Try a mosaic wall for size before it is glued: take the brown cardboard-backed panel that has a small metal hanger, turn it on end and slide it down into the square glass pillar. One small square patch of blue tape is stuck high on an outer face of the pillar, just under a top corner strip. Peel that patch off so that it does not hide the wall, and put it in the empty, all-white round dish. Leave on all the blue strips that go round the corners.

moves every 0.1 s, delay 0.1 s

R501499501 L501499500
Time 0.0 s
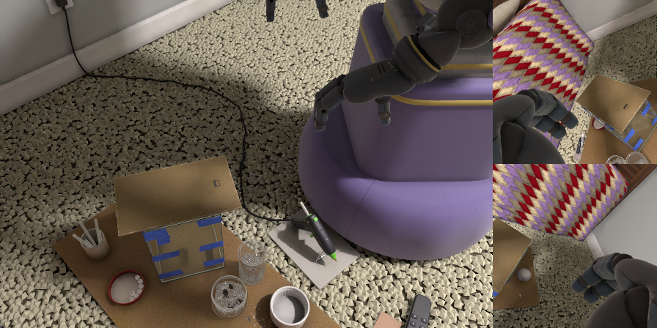C549 R525595429501600500400501498083t517489604i526592607m507592607e583557497 L541601362500600500600500502083t517511604i526408607m507408607e631530340

R501501501 L501501501
R501506500e499507500 L501506501e500507505
R501513500e498514500 L501512501e500513507
R500518501e498519500 L501518500e500516507
R500522501500500499500e497521501 L501522500500500500500e498518508
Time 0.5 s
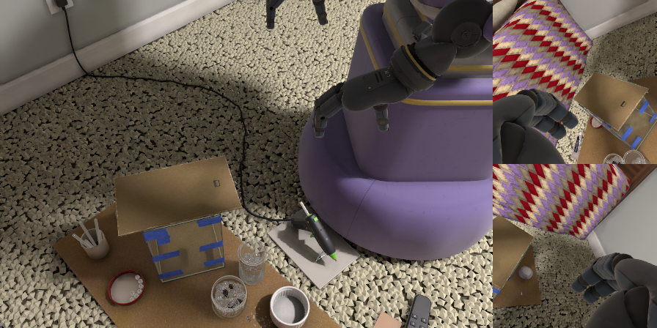C549 R525598429501600500400501498083t517489604i526592607m507592607e583560497 L542605362500600500600500502083t517511604i526408607m507408607e631533342

R501525500e491522504 L501525500e497519508
R501522500e487521506 L500522501e497518506
R501519500e486521506 L500518501500500500500e498516505
R501518500e486521506 L501517500e498515505
R500519501e486521506 L501518500e498515504
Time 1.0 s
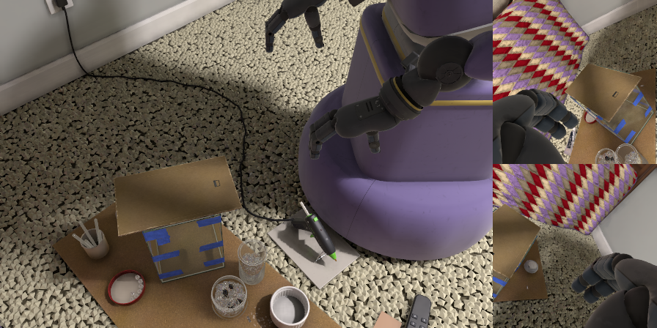C549 R525612429502600500400502498083t517489604i526592607m507592607e578571499 L542619362501600500600499502083t517511604i526408607m507408607e630542346

R501519501e487521505 L501519501e497515504
R501520501499500499500e490521504 L501518501e497515505
R503523500500500498500e494521502 L500519500e497516505
R503524500500500497500e497521500 L500519500e496515505
R504524500500500496500e498520500 L500519500e496515505
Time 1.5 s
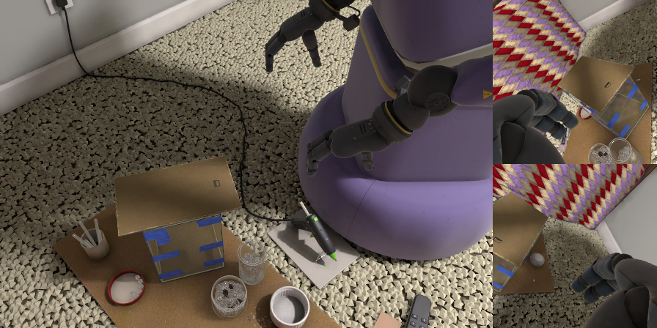C549 R526625429504600500400504498083t517489604i526592607m507592607e572583502 L542630362501600500600499502083t517511604i526408607m507408607e629550348

R504524500500500496500e498520500 L500518500e496514505
R504522500500500497500e499520500 L500516500e497513505
R503516500e499520500 L500512501e498511504
R502508500500500499500e499513500 L500505501500500501500
hold
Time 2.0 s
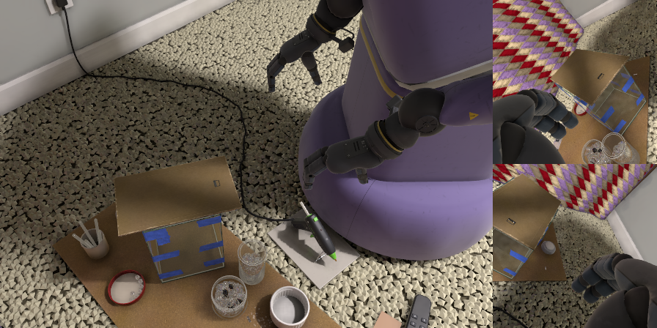C549 R527637429510599500401510498083t517489604i526592607m507592607e572594502 L541639362500600500600500502083t517511604i526408607m507408607e628557351

hold
hold
L500500500
hold
hold
Le496499488
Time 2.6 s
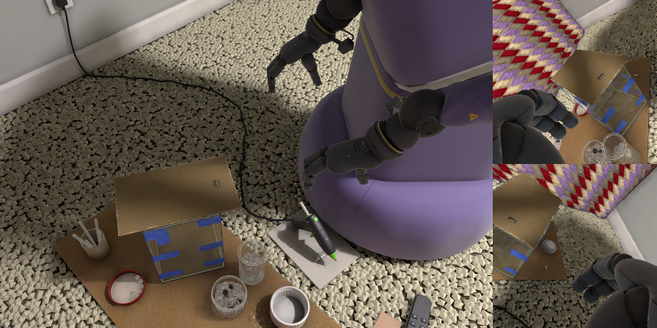C549 R527637429510599500401510498083t517489604i526592607m507592607e572595501 L541639362500600500600500502083t517511604i526408607m507408607e628557351

Le495497481
Le491498478
Le490498478
Le490497478
Le490497479
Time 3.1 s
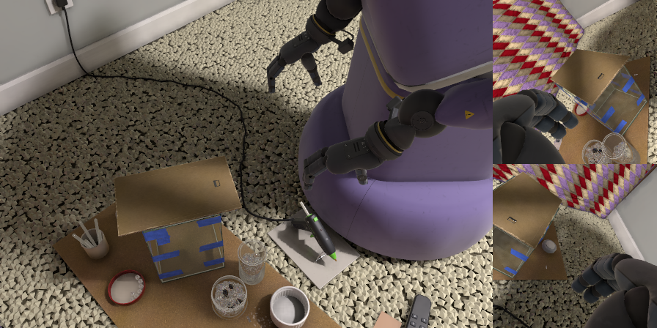C549 R527637429510599500401510498083t517489604i526592607m507592607e572595501 L541639362500600500600500502083t517511604i526408607m507408607e625556342

Le487498478
Le486498478
Le486497478
Le484497478
Le481498478
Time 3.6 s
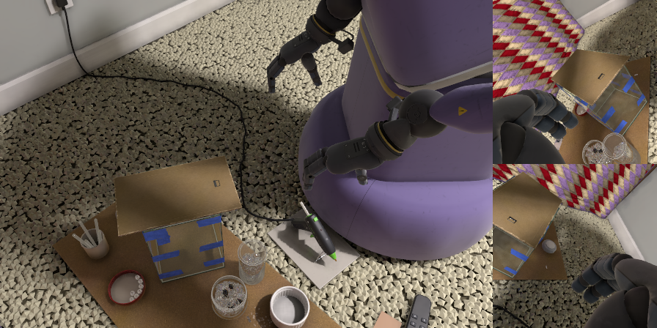C549 R528637429510599500401510498083t517489604i526592607m507592607e572595501 L541639362499600500600501502083t517511604i526408607m507408607e619554331

Le481497478
L501499500e479497478
Le477497478
Le476498480
Le477497481
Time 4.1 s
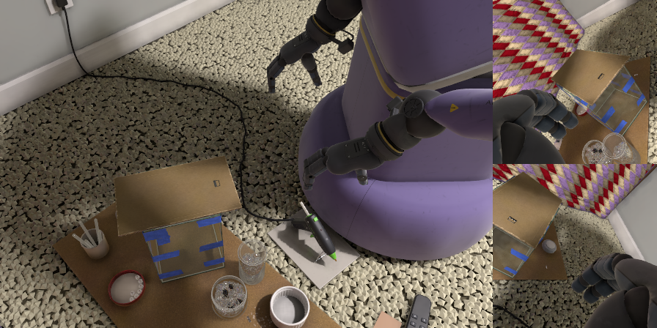C549 R527637429510599500401510498083t517489604i526592607m507592607e572595501 L541639362499600500600501502083t517511604i526408607m507408607e609552319

Le474498482
Le474499484
Le475499486
Le475499488
Le476499490
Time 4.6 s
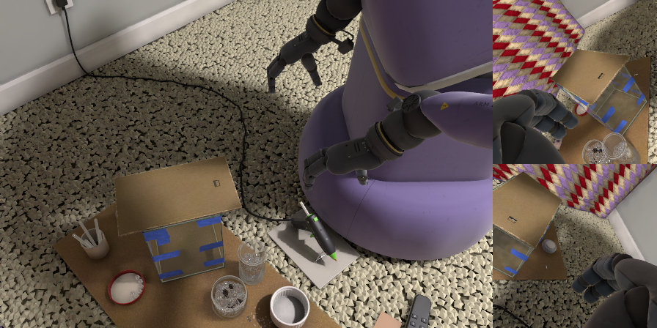C549 R527637429510599501401510498083t517489604i526592607m507592607e572596501 L541639362499600500600501502083t517511604i526408607m507408607e595550310

Le478500492
Le479500493
Le479500493
Le481500495
L496501504499499503500t500490501i500511500m500511500
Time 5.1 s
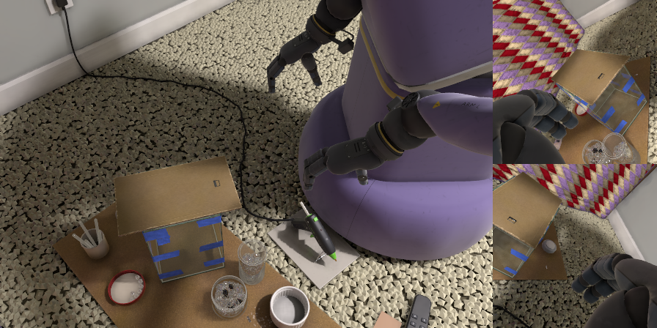C549 R528637429510599500401510498083t517489604i526592607m507592607e572595501 L541639362499600500600501502083t517511604i526408607m507408607e583550305

L487504513497495508500t500489501i500512500m500512500
L480508520496491512500t500488501i500512500m500512500
L477509523496490515500t500488500i500511500m500511500
L478508523495491515500t500488500i500512500m500512500
L478508522495491514500t500488500i500512500m500512500e506536536
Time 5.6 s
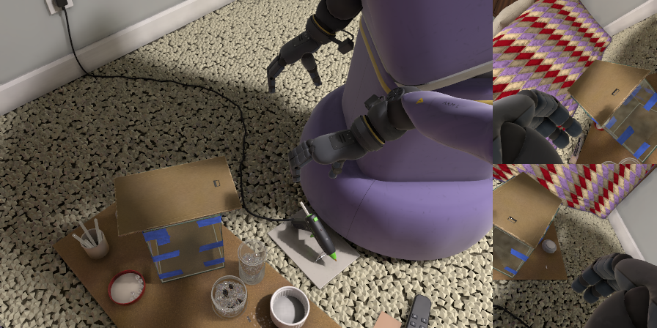C549 R528637429510599500401510498083t517489604i526592607m507592607e572595501 L532643371480598493597521514057t517496606i526423607m507423607e587563315

L478509521496491514500t500496500i500502500m500501500
L478509522496491515500t501486498i500508498m500504499
L478509523496490515500t500501500i500501500m500501500
L478509522496490514500t500490499i500511498m500506499
L477509522496491514500t499503500i500501500m500501500
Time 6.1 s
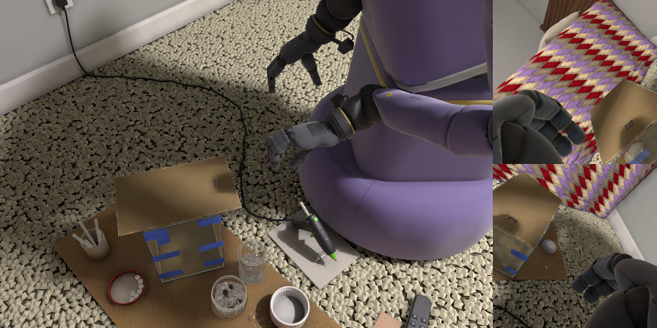C549 R528637429510599500401510498083t517489604i526592607m507592607e572595501 L519648382457588479583547528036t517484605i526433606m507433606e589582337

L476509523496491515500t500491499i500506499m500503500
L477512520496491514500t500504501i500498501m500498501
L479519515497493510500e472516541
L480526508498495507500e467512534
L483532501i500499500m500499500e468508529
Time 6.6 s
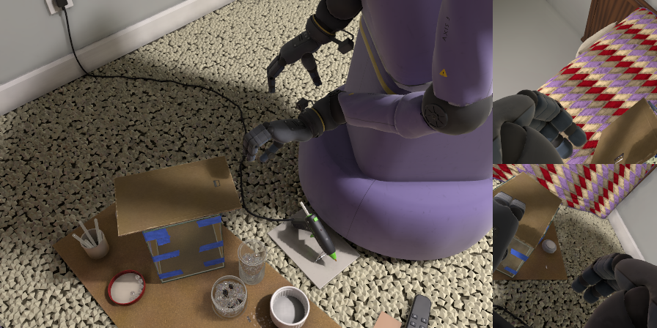C549 R528637429510599500401510498083t517489604i526592607m507592607e572595501 L505657392442574466564568536034t517484606i526434607m507434607e579593362

L486533497
L492521497
L498507498
hold
hold
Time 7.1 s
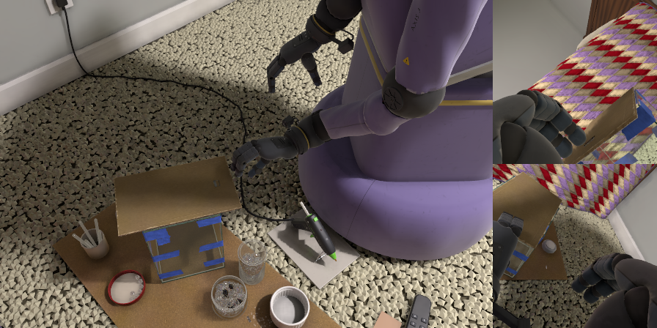C549 R528637429510599500401510498083t517489604i526592607m507592607e572595501 L500668392441573465563569537036t517486606i526434607m507434607e567596374

hold
hold
L501498500
L501497500
hold
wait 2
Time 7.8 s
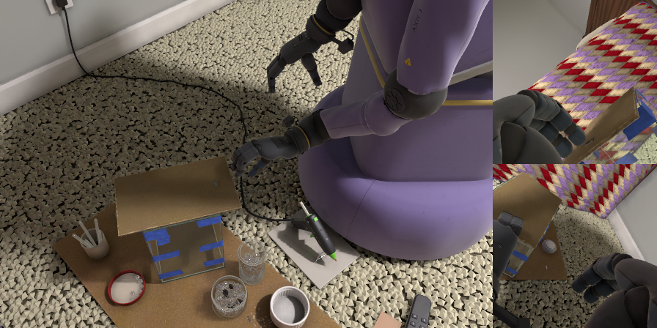C549 R528637429510599500401510498083t517489604i526592607m507592607e572595501 L500668391441573465563569537036t517486606i526434607m507434607e568596373

L492500494
L483501487500499500500
L480501485
L481501486
L483500490
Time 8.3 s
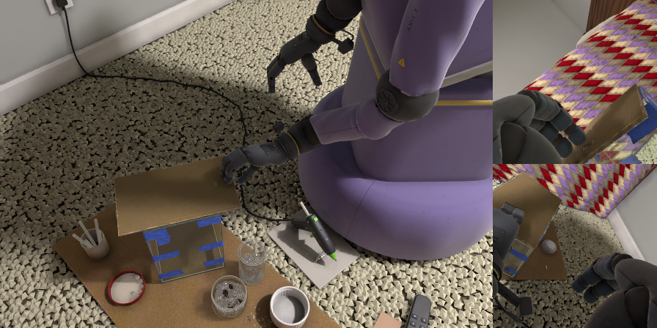C549 R527637429510599500401510498083t517489604i526592607m507592607e572595501 L493669386441573465563568537036t517486606i526434607m507434607e564596372

L487498495
L493498498
hold
hold
L500498500t500494500i500505500m500505500
hold
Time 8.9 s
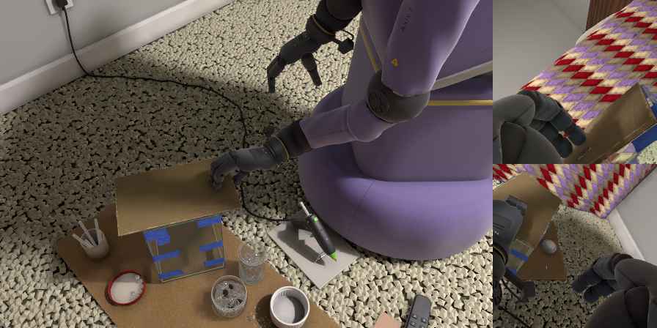C549 R528637429510599500401510498083t517489604i526592607m507592607e572595501 L489669384441573465563568537036t517486606i526434607m507434607e560596371

Lt500493500i500505500m500505500
Lt500494500i500505500m500505500
Lt500499500i500505500m500505500
Li500505500m500505500
Li500505500m500505500
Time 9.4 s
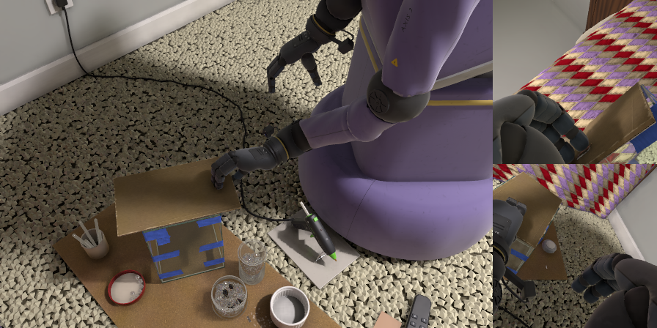C549 R528637429510599500401510498083t517489604i526592607m507592607e572595501 L489669384441573465563568537022t517478606i526441607m507441607e560596371

Li500505500m500505500
Li500505500m500505500
Li500503500m500506500
Lt500492498i500504498m500502499
Lt501491498i500505498m500503499
Lt501490498i500506497m500504498
L501499500
Lt500491498i500508497m500505498
L501498500t500490498i500508497m500505498
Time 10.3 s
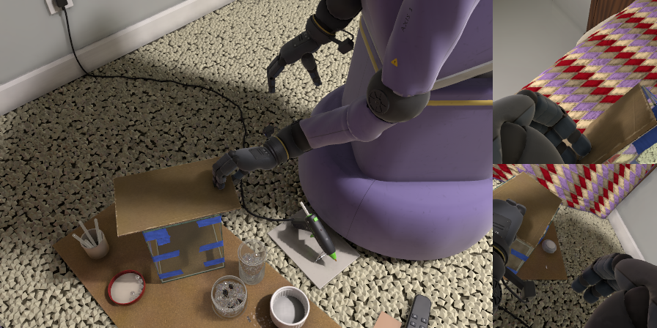C549 R528637429510599500401510498083t517489604i526592607m507592607e572595501 L489669384441572465562569537016t517478605i526446607m507446607e560596371

hold
L500498500t501489497i500509496m500506498
L500498500t501488497i500510496
L500497500
Lt501487497i500511496m500507498
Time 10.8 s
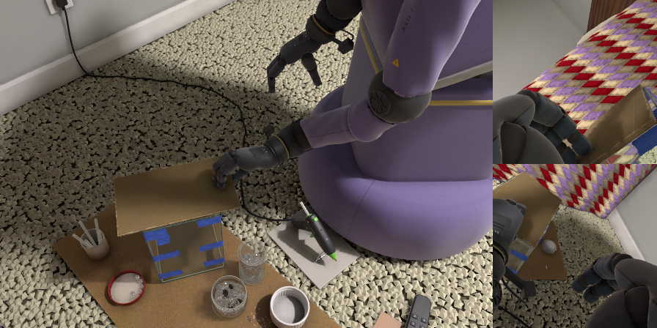C549 R528637429510599500401510498083t517489604i526592607m507592607e572595501 L489668384441572464562569537014t517477605i526447606m507447606e561596371

Lt501486497
Lt501485496i500512495
Lt501484496
Lt502483495i500513494m500508497
hold
Lt502482495i500514494
Lt502481494i500515493m500509497
hold
L500497500t502480493i500516492m500510496
L498483500t502479492i500516492
L496469499
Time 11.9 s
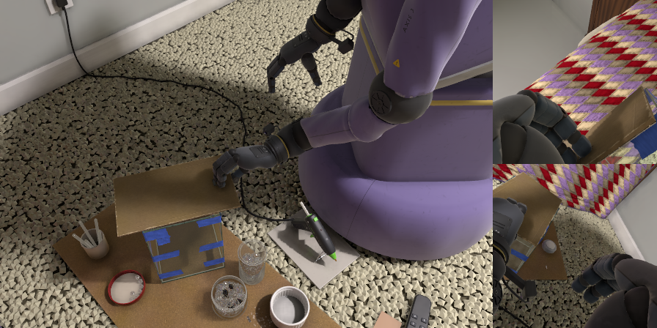C549 R528637429510599500401510498083t517489604i526592607m507592607e572595501 L489667384440572464562570537011t517475605i526448606m507448606e561596370

L492460497t502479492i500516492
L487455496
L483453495i500516492m500509497
L480453494t502483493i500517491m500509496
L483452495t502481493i500517491m500509497e497495483
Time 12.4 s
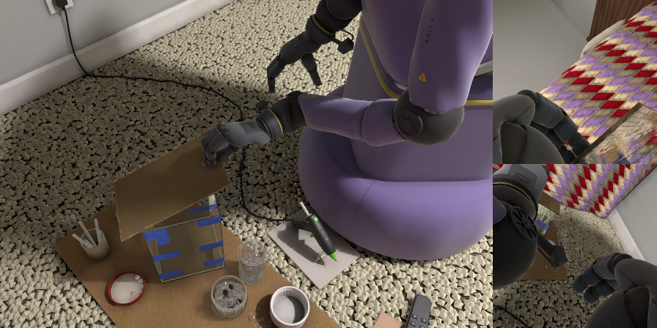C549 R527637429510599500401510498083t517489604i526592607m507592607e572595501 L484649383441573464563569537000t517467603i526452605m507452605e568594356

L491449498t502480492i500518490m500510496e499495484
L497453500499502500500t502479491i500519489e501495485
L497462499499505498500t502478490i500521488m500512494
L494471498498509495500
L491480497497512493500
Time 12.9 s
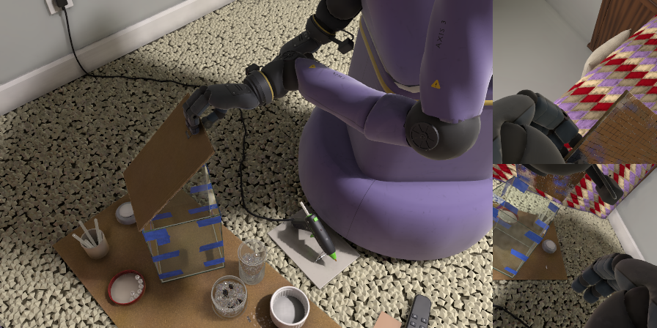C549 R528637429510599500401510498083t517489604i526592607m507592607e572595501 L478622381442574466566567534000t517466603i526453606m507453606e568591347

L490484497497515492500
L490486497497515492500
L490486497496515492500
L490485497496515492500
L490485497497515492500t501480491i500522486m500513493e481481473
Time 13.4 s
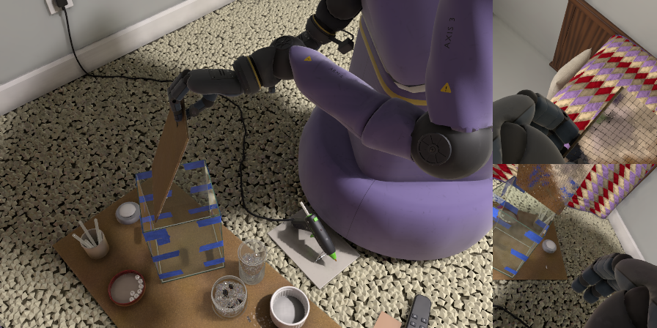C549 R528637429510599500401510498083t517489604i526592607m507592607e572595501 L473615380446580476580558513000t517466603i526453606m507453606e564584333

L490485497497515492500
L490486497497515492500
L490485496497515492500
L490485497497515492500
L491486498497515492500
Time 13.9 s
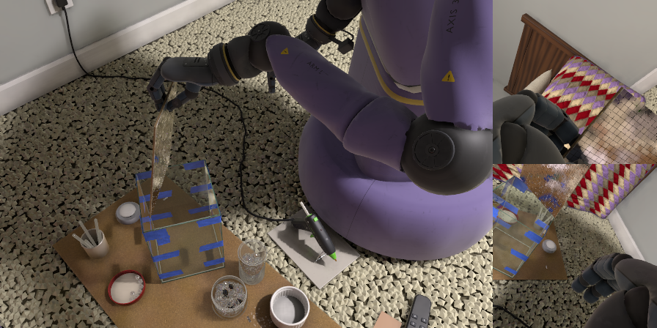C549 R527637429510599500401510498083t517489604i526592607m507592607e572595501 L467607378454588486588543482000t517466603i526453606m507453606e554573319

L493490498497514491500
L495494498497515491500
L498498499497515492500
L499500500497514492500
L500502500497514491500
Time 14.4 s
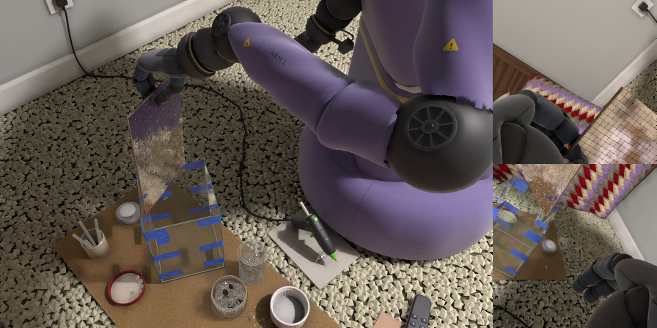C549 R527637429510599500401510498083t517489604i526592607m507592607e572595501 L463604378466594491585527454000t517466603i526453606m507453606e545560311

L500501500497515491500
L500500500498512494500
hold
L501498501500501499500
hold
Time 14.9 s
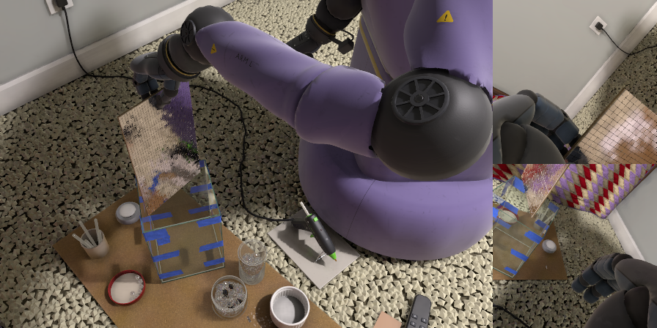C549 R527637429510599500401510498083t517489604i526592607m507592607e572595501 L463605377476597493575514436000t517466603i526453606m507453606e539553309

hold
L501514500
L501530500
L501535500
L501533500499501500500e499514509
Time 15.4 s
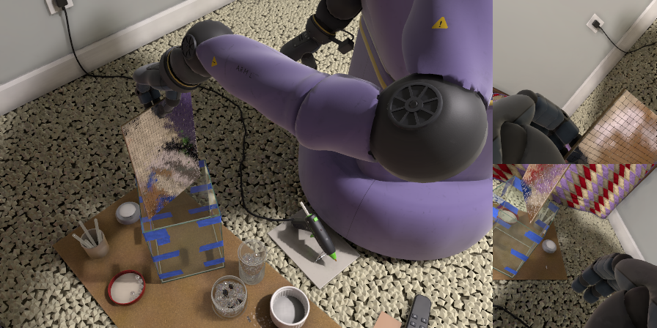C549 R528637429510599500401510498083t517489604i526592607m507592607e572595501 L463610377477597493575514436000t517466604i526453606m507453606e540556311

L501533501499502500500e497512510
L501533501500504501500t501480491i500521485m500513492
L501533500500505501500
L501534500500504500500
L501533500500504500500
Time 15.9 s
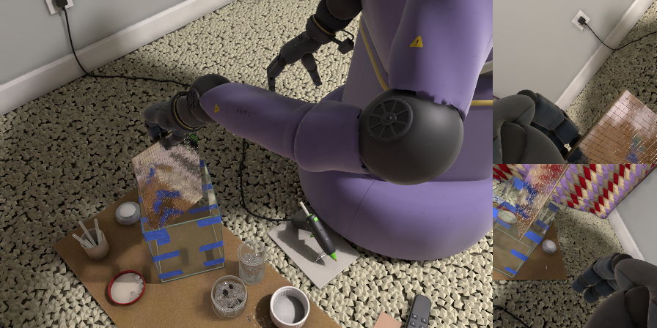C549 R528637429510599500401510498083t517489604i526592607m507592607e572595501 L463632377476597494572514432000t517467604i526453606m507453606e539563316

L501533500500505500500
L501532500500505500500
L501531500500505500500
L501526501500508500500
L501520501500512500500
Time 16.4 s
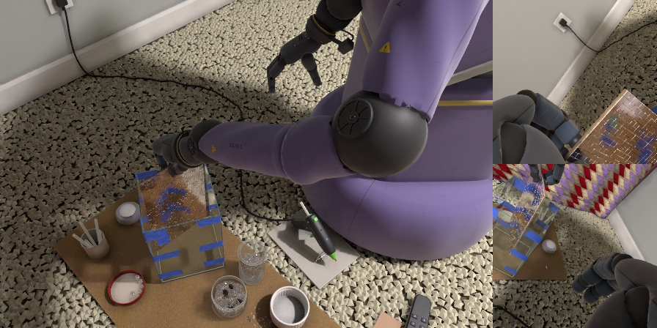C549 R528637429510599500401510498083t517489604i526592607m507592607e572595501 L463651377476597497565514425000t517467604i526454606m507454606e535568323

L500514500499514501500
L500511498499514501500
L501510499500515500500e469490518
L501511499500516499500
L504510492500514500500
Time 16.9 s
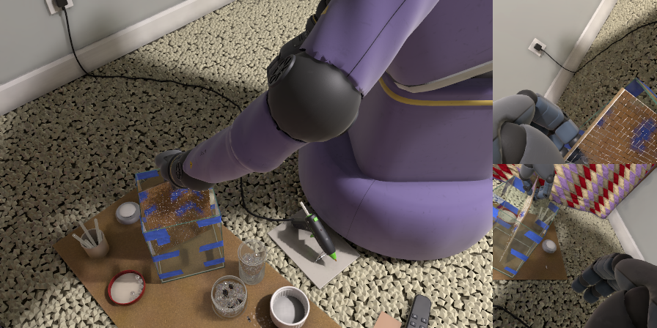C549 R528637429510599500401510498083t517489604i526592607m507592607e572595501 L463661377475597503544514411000t517467604i526454606m507454606e518562330

L506507481501511501500
L510507472503508501500
L511506469503506501500
L509503475502503500500
L505500489501501500500
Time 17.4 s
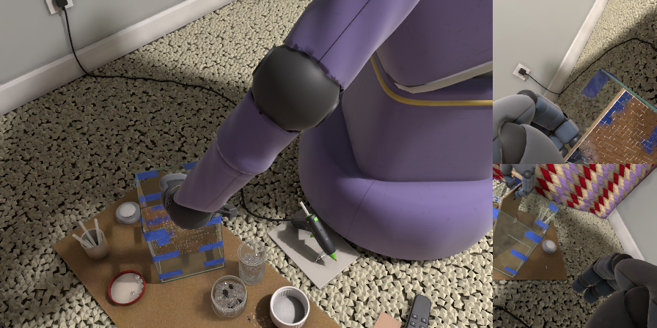C549 R527637429510599500401510498083t517489604i526592607m507592607e572595501 L466667366475596511525518405000t517467604i526454606m507454606e516564334

Lt500480491i500521485m500513492
hold
hold
L501499501
L501501500
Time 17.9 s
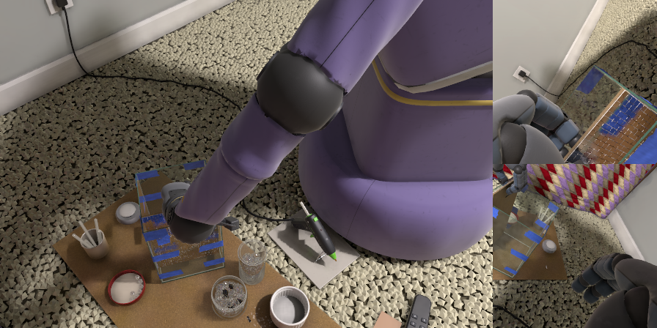C549 R527637429510599500401510498083t517489604i526592607m507592607e572595501 L467667364476596512524519405000t517467604i526454606m507454606e516565335

L501502500
L501502501
L501501501
L501501501
L501502500
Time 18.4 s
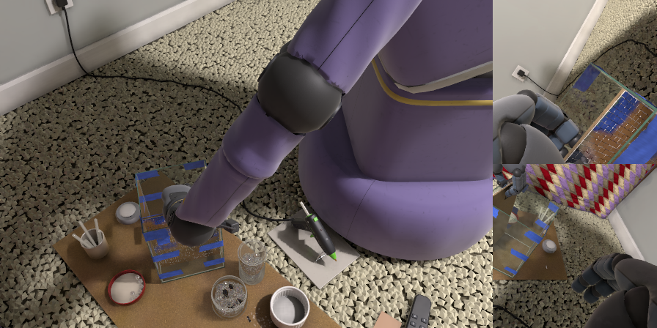C549 R528637429510599500401510498083t517489604i526592607m507592607e572595501 L467670363476596513524519405000t517467604i526454606m507454606e517568337

L501502500
L502496500
hold
hold
hold
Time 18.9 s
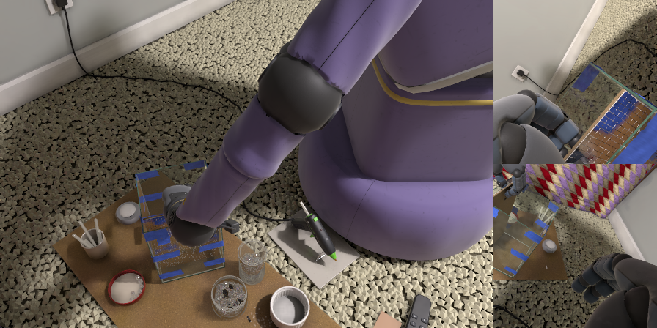C549 R527637429510599500401510498083t517489604i526592607m507592607e572595501 L467670364476596512524518405000t517467604i526454606m507454606e517568337

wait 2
L501498500t500490496i500512493m500507496
Lt500499500i500501500m500500499
Lt500502500i500498500m500498500
Lt500504500i500496500m500496500
Lt500505500i500497499m500497499
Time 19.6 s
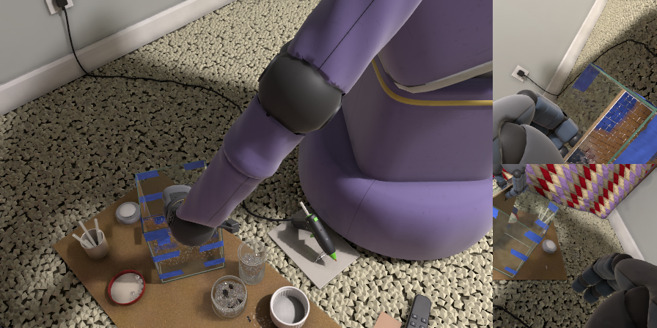C549 R528637429510599500401510498083t517489604i526592607m507592607e572595501 L467670364476596513524519405001t517468604i526451607m507451607e517568338

hold
Lt500505501m500499500
Lt500506501
L501494498
L502488496t500507501
L502481495500499500500
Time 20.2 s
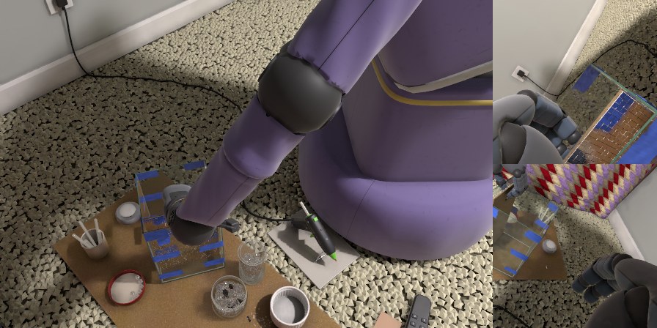C549 R528637429510599500401510498083t517489604i526592607m507592607e572595501 L467669364476596513524519405006t516470603i526449606m507449606e517567337

L502476495500496500500t500506501
L501479497501496500500t500500501i500497500m500497500
L501488500e506497491
Lt500498501e508505497
Li500499501m500499501e508508499
